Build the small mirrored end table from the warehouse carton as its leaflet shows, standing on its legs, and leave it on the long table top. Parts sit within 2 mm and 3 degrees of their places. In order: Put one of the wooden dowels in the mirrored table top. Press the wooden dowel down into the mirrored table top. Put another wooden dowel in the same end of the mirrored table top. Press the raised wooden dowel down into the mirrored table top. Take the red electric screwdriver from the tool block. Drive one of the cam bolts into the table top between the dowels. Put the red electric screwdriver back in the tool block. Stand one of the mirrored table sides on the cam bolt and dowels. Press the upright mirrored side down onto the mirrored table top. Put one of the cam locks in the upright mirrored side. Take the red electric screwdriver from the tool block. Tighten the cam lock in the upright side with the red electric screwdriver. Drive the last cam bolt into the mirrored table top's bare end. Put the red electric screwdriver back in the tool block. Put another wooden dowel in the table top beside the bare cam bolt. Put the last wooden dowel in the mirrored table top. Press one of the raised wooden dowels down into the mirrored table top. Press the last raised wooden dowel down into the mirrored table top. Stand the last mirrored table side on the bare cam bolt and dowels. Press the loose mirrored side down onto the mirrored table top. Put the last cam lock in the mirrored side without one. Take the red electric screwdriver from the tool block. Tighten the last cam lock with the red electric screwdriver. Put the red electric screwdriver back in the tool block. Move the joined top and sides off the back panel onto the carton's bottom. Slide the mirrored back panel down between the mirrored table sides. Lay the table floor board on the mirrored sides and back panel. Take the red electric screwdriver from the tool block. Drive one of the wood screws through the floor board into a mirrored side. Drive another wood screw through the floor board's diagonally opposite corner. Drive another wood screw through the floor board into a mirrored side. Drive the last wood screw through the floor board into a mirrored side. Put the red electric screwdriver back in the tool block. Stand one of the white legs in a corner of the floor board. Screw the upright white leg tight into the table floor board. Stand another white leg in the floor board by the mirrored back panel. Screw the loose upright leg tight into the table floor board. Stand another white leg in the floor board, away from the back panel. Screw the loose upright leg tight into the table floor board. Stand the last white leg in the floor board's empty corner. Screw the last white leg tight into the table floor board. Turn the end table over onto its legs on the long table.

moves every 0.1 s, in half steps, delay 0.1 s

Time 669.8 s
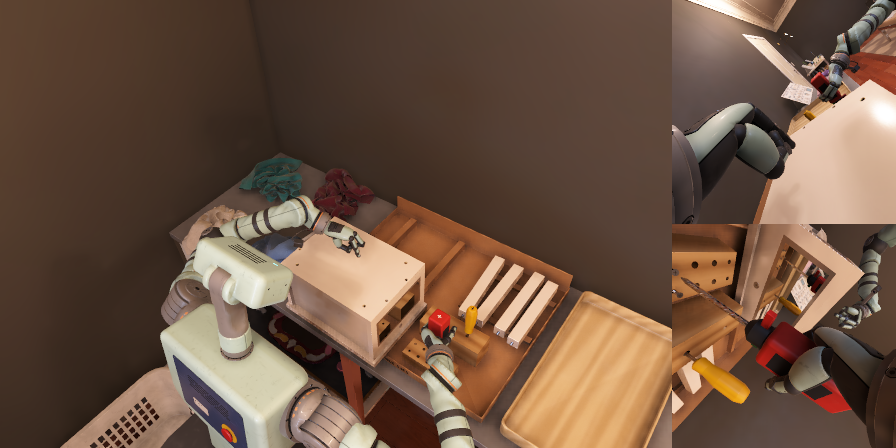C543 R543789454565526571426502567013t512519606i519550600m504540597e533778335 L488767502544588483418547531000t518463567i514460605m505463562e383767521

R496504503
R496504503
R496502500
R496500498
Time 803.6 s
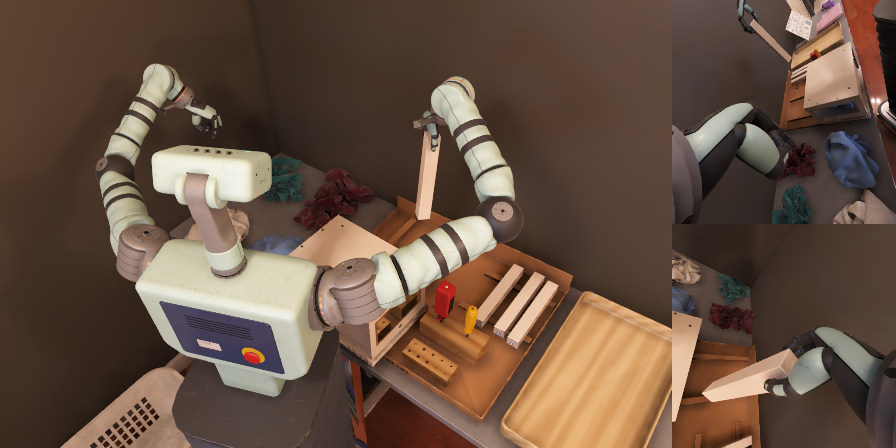C543 R538693524500600500483500599030t513518604i518560605m504560605e560679435 L389704567500600500400500504000t518463567i515460604m505463562e342688508

B505509500
B504510500
B504510500
B505509500
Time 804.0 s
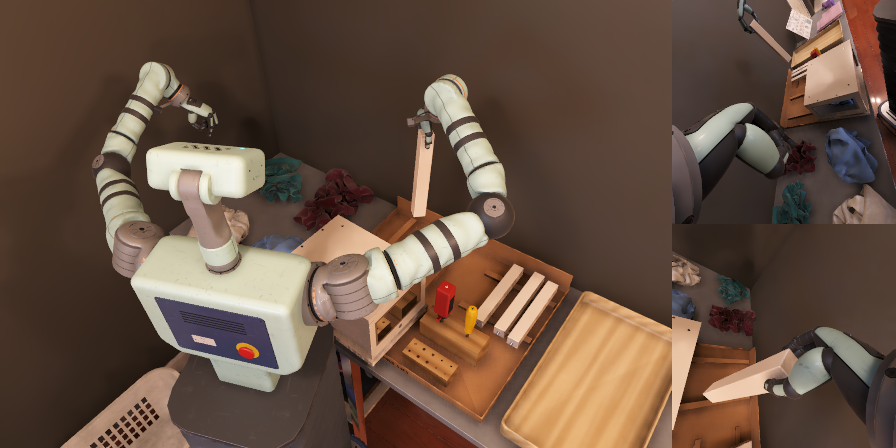C543 R535693527499600500483500598030t513518604i518560605m504560605e556679439 L385704570500600500400500504000t518463567i515460604m505463562e339688511

B504509500
B504509500
B504508500
B503507501
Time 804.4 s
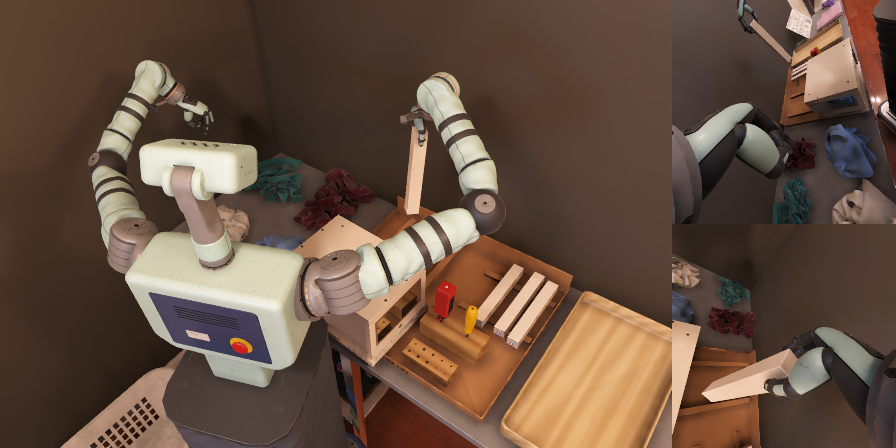C543 R531693530500600500483500598030t513518604i518560605m504560605e553679442 L382704573500600500400500504000t518463567i515460604m505463562e335688514

B503507501
B503507500
B503506500
B502505500
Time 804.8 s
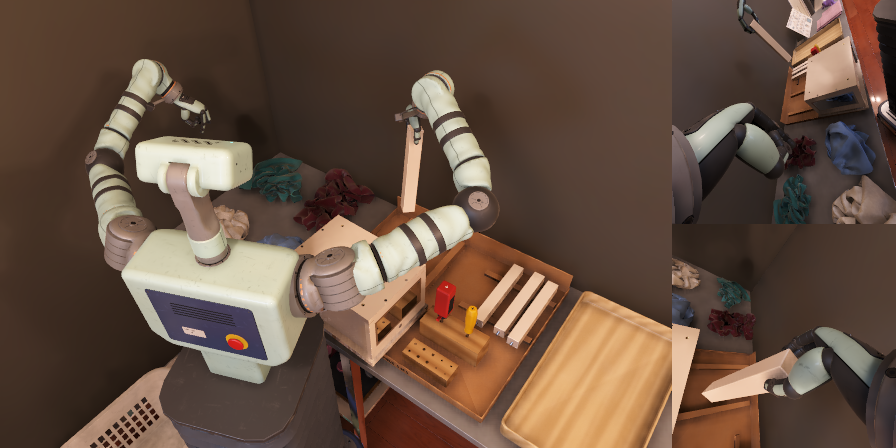C543 R529693532500600500483500598030t513518604i518560605m504560605e550679444 L379704575500600500400500504000t518463567i515460604m505463562e333688516

B502504500
B502503500
B501502500
B501502500
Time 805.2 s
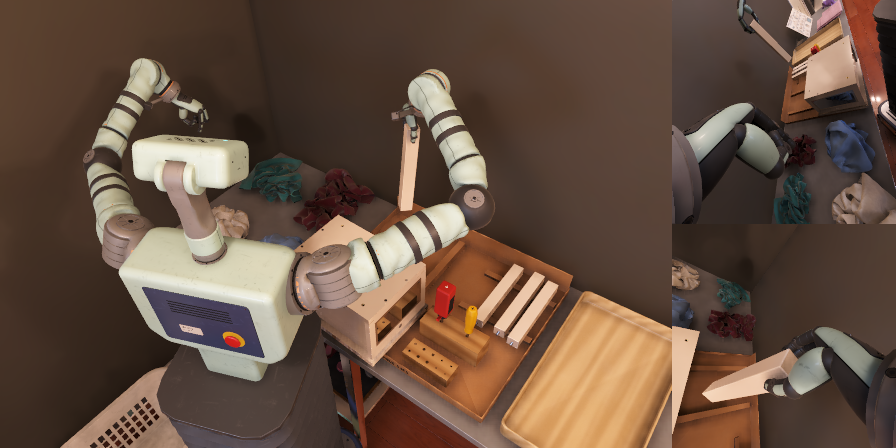C543 R527693534500600500482500598030t513518604i518560605m504560605e549679445 L378704576500600500400500504000t518463567i515460604m505463562e331688517

hold
hold
hold
hold
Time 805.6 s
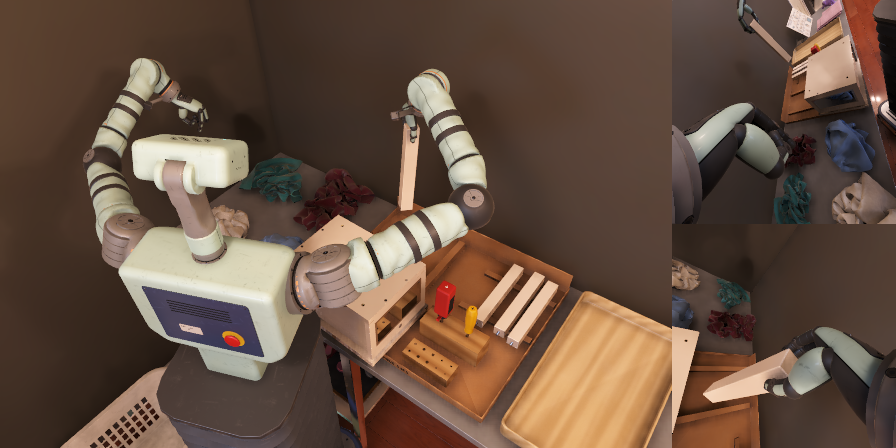C543 R527693534500600500482500598030t513518604i518560605m504560605e548679446 L377704576500600500400500504000t518463567i515460604m505463562e331688517

hold
hold
hold
hold
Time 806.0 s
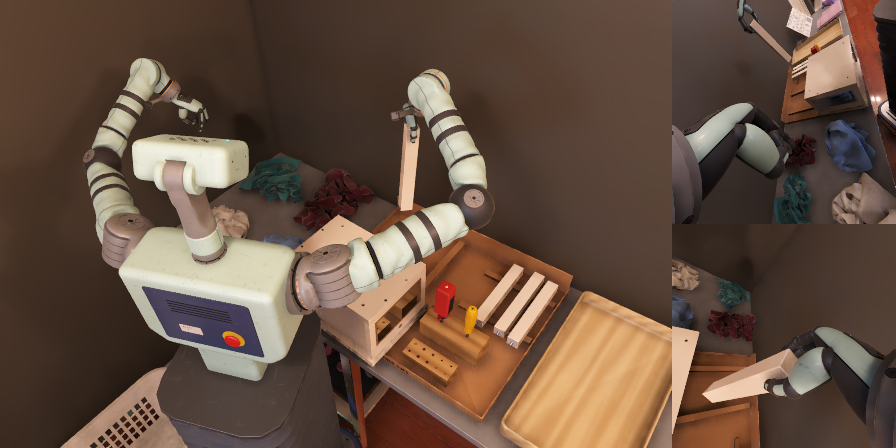C543 R527693534500600500482500598030t513518604i518560605m504560605e548679446 L377704576500600500400500504000t518463567i515460604m505463562e331688517

hold
hold
hold
hold
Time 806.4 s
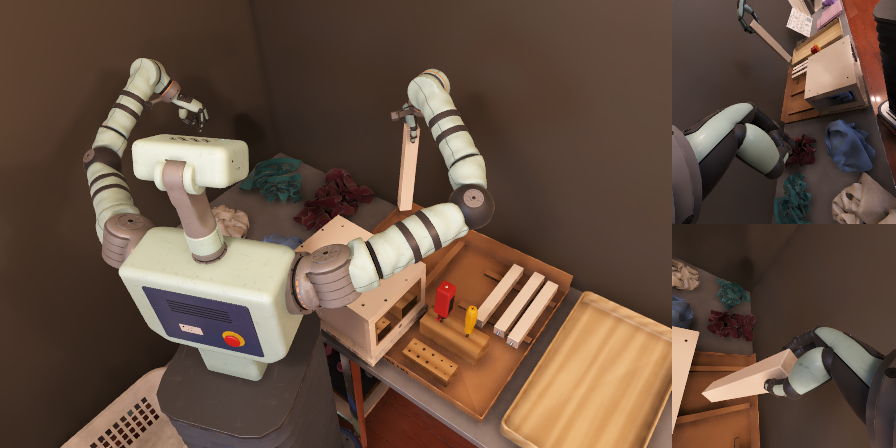C543 R527693534500600500482500598030t513518604i518560605m504560605e548679446 L377704576500600500400500504000t518463567i515460604m505463562e331688517

hold
hold
hold
hold
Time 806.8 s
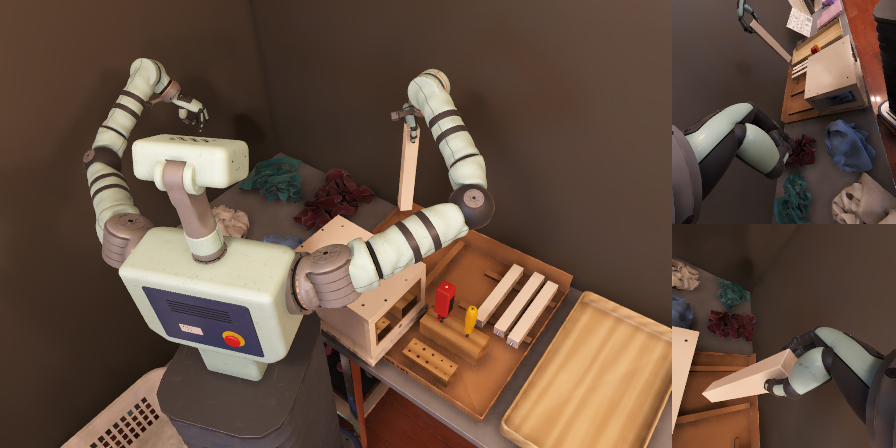C543 R527693534500600500482500598030t513518604i518560605m504560605e548679446 L377704576500600500400500504000t518463567i515460604m505463562e331688517

Rt500512497i500492498m499496499
hold
hold
hold
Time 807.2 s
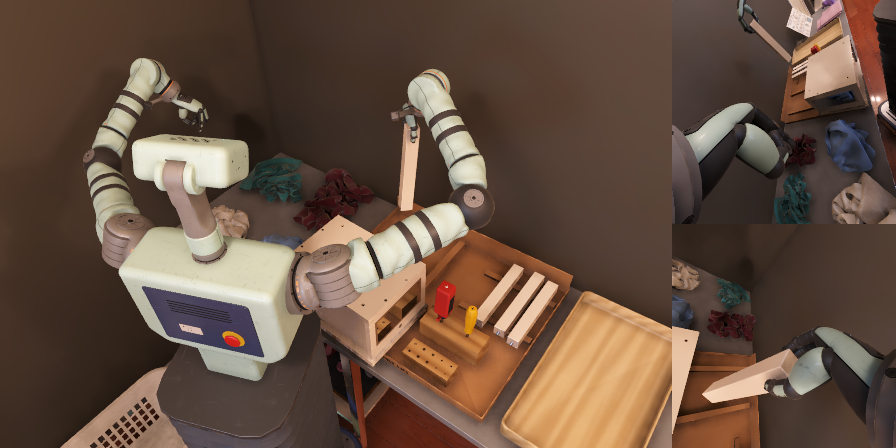C543 R527693534500600500482500598030t512517604i518559605m503560605e548679446 L377704576500600500400500504000t518463567i515460604m505463562e331688517

hold
hold
hold
hold
R487500498500492500500 L512504488501498498500
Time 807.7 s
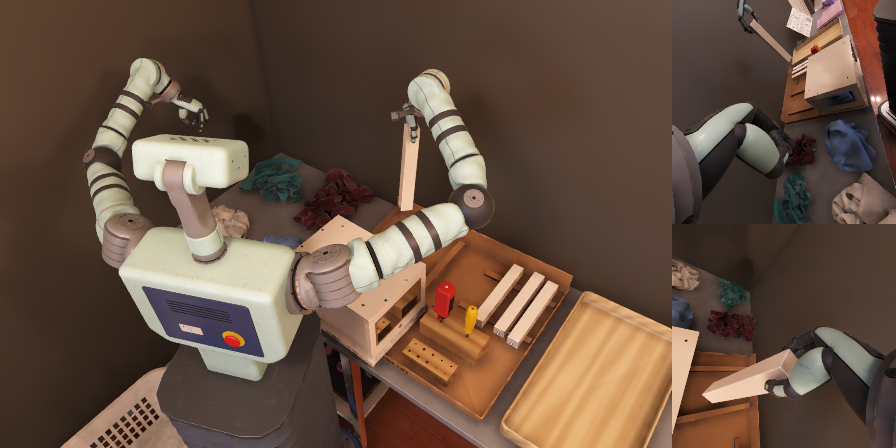C543 R527693534500600500482500598030t512517604i518559605m503560605e548679446 L377704576500600500400500504000t518463567i515460604m505463562e331688517

R472504502503482499500t502522494i500486496m501493498 L527514478502494496500
R454512506503470499500t504534487i499478492m501489496 L546526465503490495500
R437518511504458500500t505538484i499475491m501487496 L563536453502488492500
R424520514504452500500t505538483i498475490m500486495 L573542447503486490500
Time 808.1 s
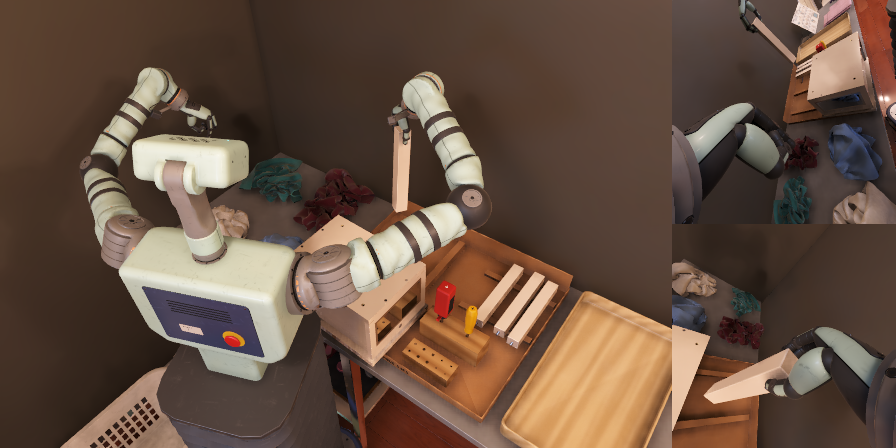C543 R520696536500600502466498594028t512518604i518559605m503559605e548681448 L386709571502600502400502498000t518463567i515460604m505463562e327692516

R420524514505448498500t505538483i498475490 L579546445503486490500
R420524514505446498500 L579546443503486490500
R420524514504446500500i502474490 L579546443502484487500
R419524515504446500500 L582546442502484487500
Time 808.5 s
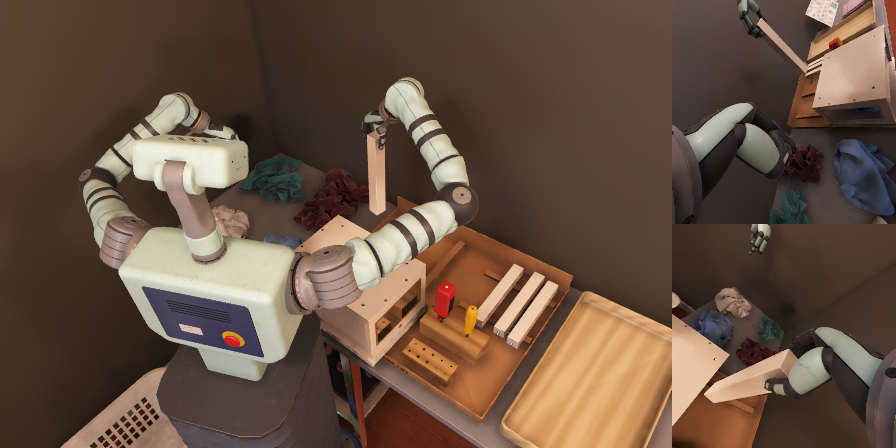C543 R502702539500600505431496573028t513518604i519558605m502559605e544687457 L403720560508600505401509487000t518463567i515460604m505463562e324701513

R420524514504446500500i496476490 L580546442503486490500
R420524512506446501500i493478491 L580548442503486490500
R425524512507450499500 L582546442504484488500
R439526510505460498500t506539482i502475490 L582546442504484488500e541556507
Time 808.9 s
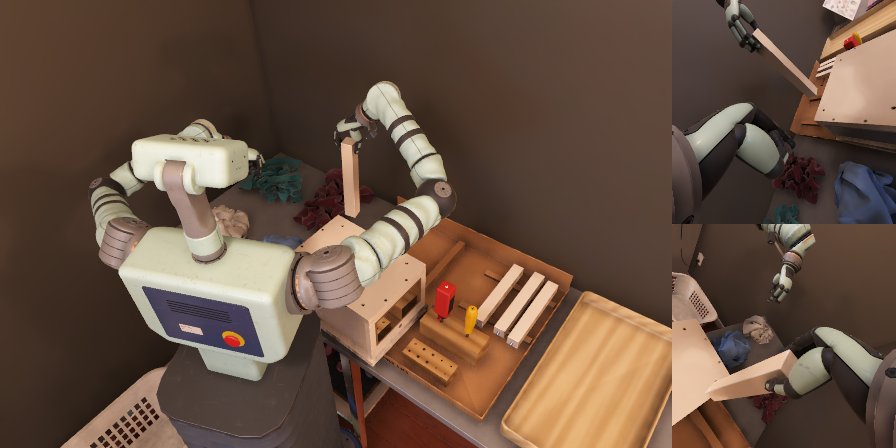C543 R485708543497600508408494539028t512518604i515558605m502558605e535693469 L421731548515599508404516476000t518463567i515460604m505463562e327709513

R454526506503470499500 L582548442503484490500e550560507
R475526501502484501500 L582548442503484490500e559566502
R492522498502494501500i490480492m501486495 L583546441504484491500e568570498
R500516496 L584546439504484491500e574574490
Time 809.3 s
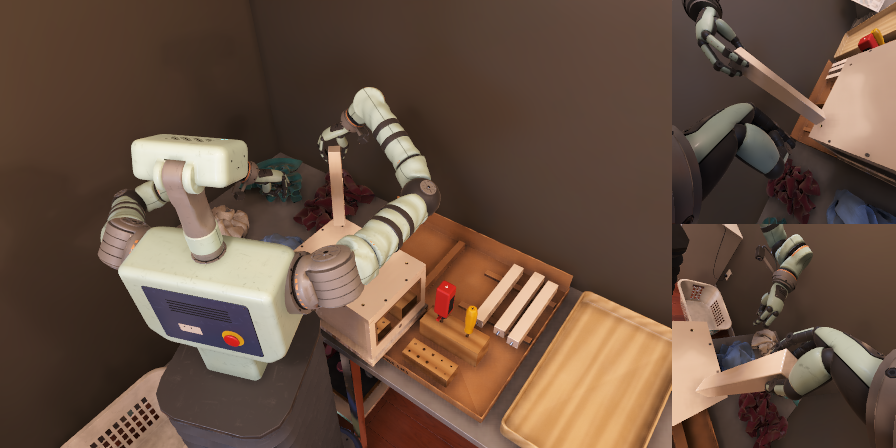C543 R476715545496599510402494520027t511517604i528554604m503560605e527697476 L439742537521597512409524465000t518463567i515460604m505463562e337722514

R502510496 L583546441504484491500
Rt508540482i496477491 L582546442504484491500
L582546442505484489500
L580548442505484489500
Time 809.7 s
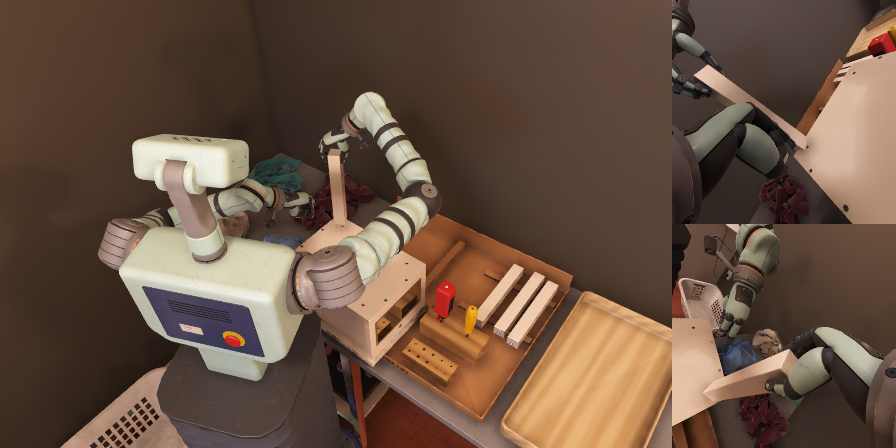C543 R476717545496599510402494520028t513518604i515558605m502558605e527700476 L458752525525595517416530455000t518463567i515460604m505463562e354738511

Rt504539482i503474490 L580548442504484491500
L579548443503484490500
L579548445504484491500
Rt500538482 L566546452504488493500
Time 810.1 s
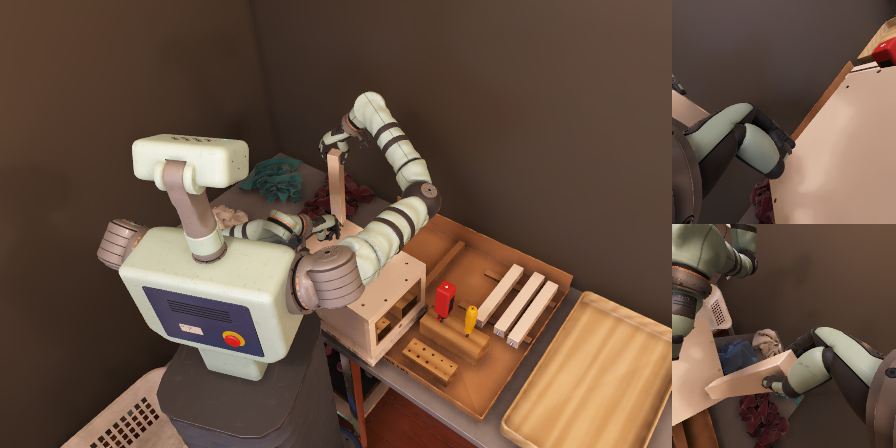C543 R476717545496599510402494520027t517519604i514559605m502557605e527699476 L476763513530593522424537446000t518463567i515460604m505463562e372751499

L550546462503490495500e545518464
L527544478502494496500
Rt499538482 L509538491
L500528496501500498500
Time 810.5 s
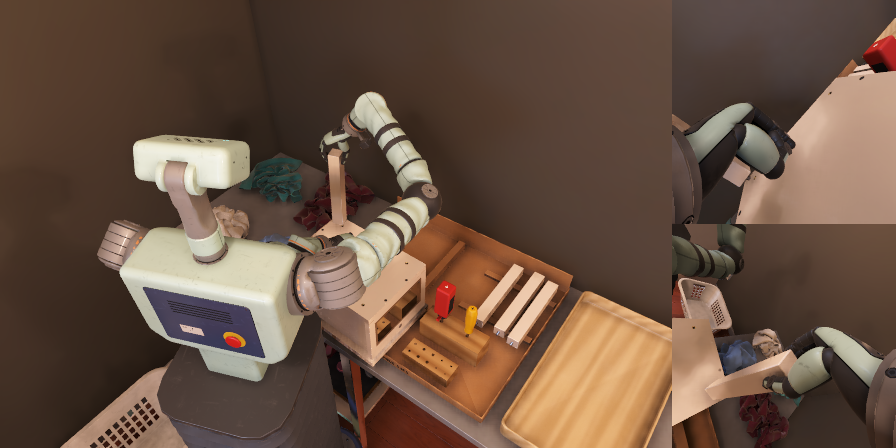C543 R477717545496599510402494520027t516518604i515559605m502557605e527700476 L485773507531592526429540442000t518463567i515460604m505463562e382757490

L496518498
L496508498
hold
hold
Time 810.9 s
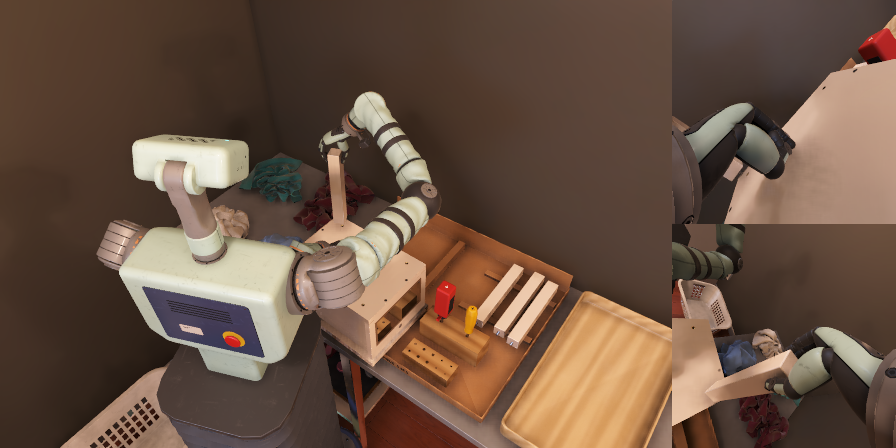C543 R476717545496599510402494520027t513518604i515559605m502558605e527700476 L485777507532591526429541442000t518463567i515460604m505463562e381757489

L498496499
hold
hold
hold
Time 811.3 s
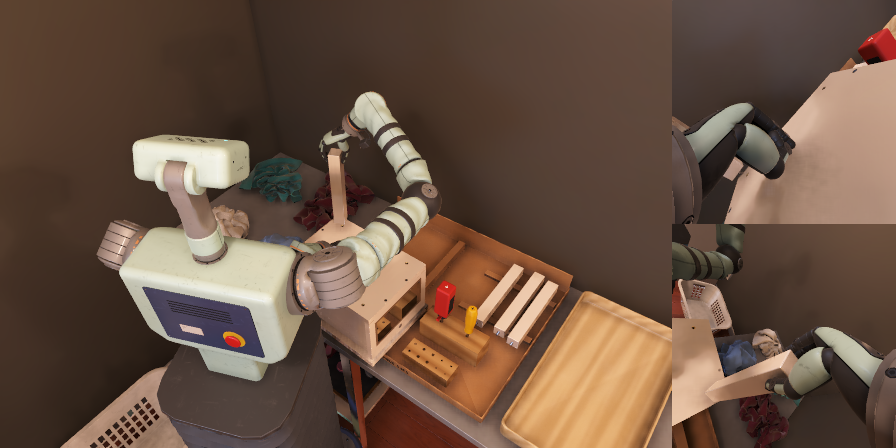C543 R477717545496599510402494520027t512518604i515559605m502558605e527700476 L485777507532591526429541443000t518463567i515460604m505463562e381757489

Rt502538483
R495496497
L496496500
hold
